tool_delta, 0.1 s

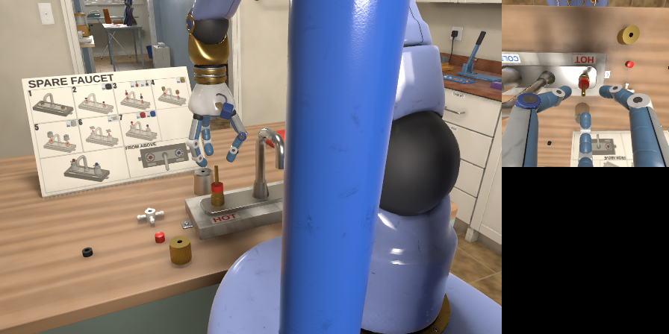R -77 295 715, 0 100 0, -99 0 13, 49, tips 0 -33 147, 28 16 147, -28 17 147. Base. Camera 1290, 0 41 91, 100 1 0

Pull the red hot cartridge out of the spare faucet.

R495499519499499502501t500500500i500500500m500500500
